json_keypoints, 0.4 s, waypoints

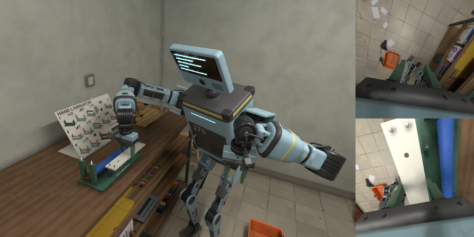R 522 -183 123, 0 0 -100, 37 -93 0, 57. L 380 338 221, 0 0 -100, 51 -86 0, 48. Base. Camera 969 600 719, -65 -64 -41, -71 70 5
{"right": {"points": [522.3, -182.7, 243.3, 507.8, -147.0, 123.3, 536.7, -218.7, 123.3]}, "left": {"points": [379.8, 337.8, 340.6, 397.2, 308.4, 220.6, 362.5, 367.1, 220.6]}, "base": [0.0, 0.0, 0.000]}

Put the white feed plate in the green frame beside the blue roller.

{"right": {"points": [521.4, -183.6, 227.4, 509.1, -152.5, 107.3, 534.0, -215.0, 107.4]}, "left": {"points": [379.6, 337.8, 340.6, 397.0, 308.4, 220.7, 362.3, 367.1, 220.6]}, "base": [0.0, -0.1, 0.000]}
